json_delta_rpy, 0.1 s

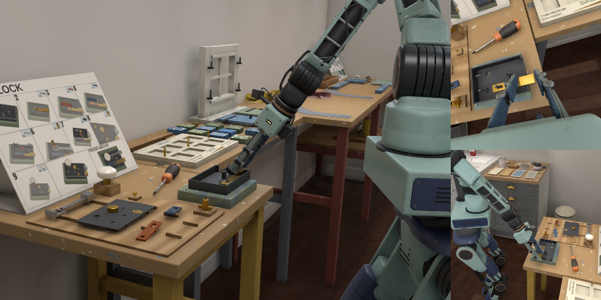R 357 -318 58, 51 -22 -83, -41 -91 -1, 45. Base. Camera 410 1008 429, -1 -97 -25, -100 0 4

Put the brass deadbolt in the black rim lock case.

{"arm": {"grip": 0.34}}
